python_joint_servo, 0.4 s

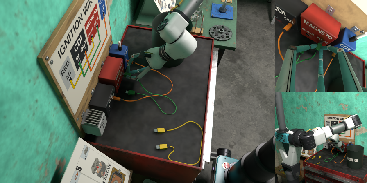R joints 105 30 -124 99 -130 50 -3, 685 -100 69, 68 3 -73, 7 -100 2, 8, tips 0 -23 198, 3 1 200, -4 1 199. Torso joints 487. Camera 457 484 857, 17 -53 -83, -96 -29 -1
arm.servo_j([1.835, 0.521, -2.167, 1.727, -2.271, 0.879, -0.046])
arm.gripper.move(0.008)
arm.move_thumb(0.000, -0.023, 0.198)
arm.move_index(0.003, 0.001, 0.200)
arm.move_middle(-0.004, 0.001, 0.199)
torso.move(0.487)

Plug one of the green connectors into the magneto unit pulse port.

arm.servo_j([1.808, 0.476, -2.148, 1.639, -2.247, 0.901, -0.034])
arm.gripper.move(0.081)
arm.move_thumb(0.000, 0.021, 0.178)
arm.move_index(-0.052, -0.030, 0.155)
arm.move_middle(0.051, -0.029, 0.155)
